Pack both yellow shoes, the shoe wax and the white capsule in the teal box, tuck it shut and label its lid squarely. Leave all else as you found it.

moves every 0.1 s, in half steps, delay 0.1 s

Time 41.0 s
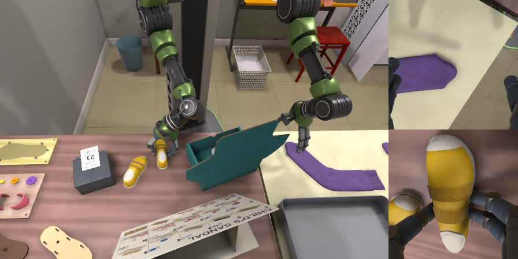C552 R474690368481596479596523515034t500475644i512527646m488524646e468599451 L599673381500600500463500593126t500575645i512426647m488426647e584578440

hold
R502464501
R504430501
R521404497500496500500
R539398494500494500500
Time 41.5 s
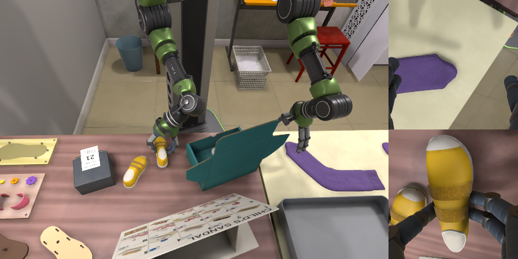C552 R475683368481596479596522515033t500475644i512526646m488524646e467599453 L599673381500600500463500593126t500575645i512426647m488426647e584578440

R566398487500490500500
R585404483500486500500
R603418477500484500500
R613432475500484500500
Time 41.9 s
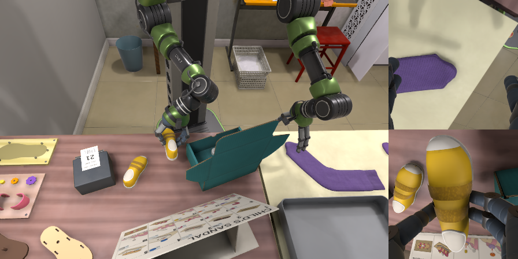C552 R489665365482596478595523523033t500475644i512526646m488524646e468599452 L599673381500600500463500593126t500575645i512426647m488426647e584578440

R620452473500484500500
R625470472500484500500
R628496472500482500500
R621516474500484500500
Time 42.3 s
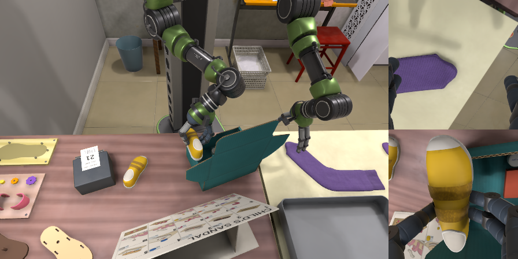C552 R508659360484596476592523531033t500475644i512526646m488524646e475598445 L599673381500600500463500593126t500575645i512426647m488426647e584578440

R582518483
R541510492500494497500
hold
hold
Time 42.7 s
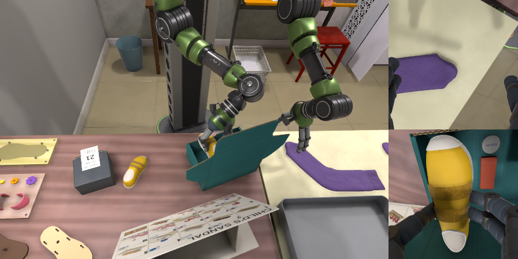C552 R522661357486596475590523537033t500475644i512526646m488524646e485596437 L599673381500600500463500593126t500575645i512426647m488426647e584578440

hold
hold
R502526494
R504554485
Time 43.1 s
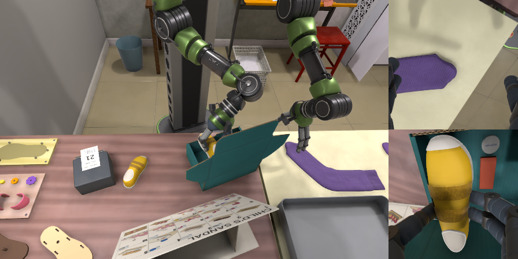C552 R521662357486596475590522537033t500475644i512526646m488524646e484596437 L599673382500600500463500593126t500575645i512426647m488426647e584578440

R504584485502500501500
R502596494
R499596502
R499586504
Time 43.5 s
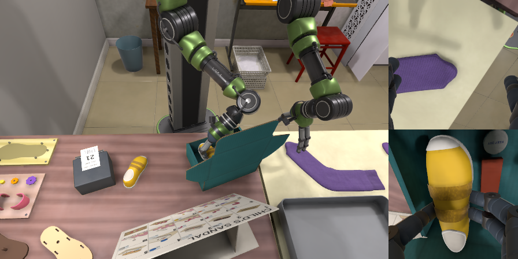C552 R522676355485596476590523537033t500475644i512526646m488524646e489594432 L599673381500600500463500593126t500575645i512426647m488426647e584578440

R499568504
R499550504t500509498i500490498m500491498
R499528502t500503499i500497499m500497499
Rt500499500i500501500m500501500
